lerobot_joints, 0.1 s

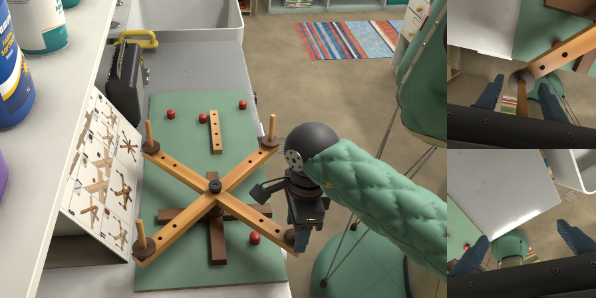R joints 109 58 -106 109 -81 87 -131, 733 -332 271, 0 0 -100, 0 -100 0, 110. L joints 113 108 -120 143 79 -91 55, 379 498 125, 0 0 -100, 31 -95 0, 56. Torso joints 704. Camera 399 1017 769, 17 -73 -66, -97 -24 1
{"right_j1.pos": 109.3, "right_j2.pos": 58.4, "right_j3.pos": -105.8, "right_j4.pos": 108.9, "right_j5.pos": -80.5, "right_j6.pos": 87.4, "right_j7.pos": -131.1, "right_grip.pos": 100, "left_j1.pos": 113.1, "left_j2.pos": 108.1, "left_j3.pos": -119.7, "left_j4.pos": 143.3, "left_j5.pos": 79.3, "left_j6.pos": -90.9, "left_j7.pos": 54.9, "left_grip.pos": 51, "t1.pos": 704.5}

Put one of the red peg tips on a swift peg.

{"right_j1.pos": 109.3, "right_j2.pos": 58.4, "right_j3.pos": -105.8, "right_j4.pos": 108.9, "right_j5.pos": -80.5, "right_j6.pos": 87.4, "right_j7.pos": -131.1, "right_grip.pos": 100, "left_j1.pos": 114.1, "left_j2.pos": 107.9, "left_j3.pos": -115.5, "left_j4.pos": 143.8, "left_j5.pos": 83.4, "left_j6.pos": -94.3, "left_j7.pos": 55.2, "left_grip.pos": 51, "t1.pos": 704.6}
